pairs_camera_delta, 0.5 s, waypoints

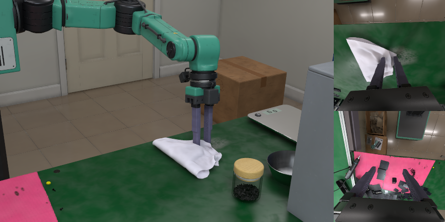R -584 -41 720, -2 92 39, 84 -20 50, 80. L 88 74 1113, 0 98 20, 80 -12 58, 24. Camera 523, 2 -92 -39

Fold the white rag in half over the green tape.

R: position x=+0 y=+0 z=+0 rotation rx=+0.0 ry=+0.0 rz=-0.1 | L: position x=+1 y=+0 z=+1 rotation rx=+0.1 ry=+0.0 rz=+0.1 grip=-15
